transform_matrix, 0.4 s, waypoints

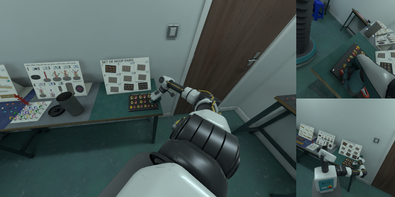R 354 -506 12, 0 0 -100, 50 87 0, 0, tips 18 39 107, 19 52 108, 6 44 66, -10 42 58, -22 40 53. Base. Head -48 47. Camera 47 -66 664, 45 -51 -74, -75 -66 0
matrix: -0.868 0.497 0.001 0.354 0.497 0.868 -0.001 -0.506 -0.001 0.000 -1.000 0.012; gripper: 0.000; thumb: 0.018 0.039 0.107; index: 0.019 0.052 0.108; middle: 0.006 0.044 0.066; ring: -0.010 0.042 0.058; little: -0.022 0.040 0.053
base: 0.000 0.000 0.000
head: -0.846 0.819

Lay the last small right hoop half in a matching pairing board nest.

matrix: -0.868 0.497 0.000 0.354 0.497 0.868 -0.001 -0.506 -0.001 -0.001 -1.000 0.011; gripper: 0.002; thumb: 0.018 0.032 0.107; index: 0.019 0.060 0.108; ring: -0.010 0.042 0.059; little: -0.021 0.040 0.054
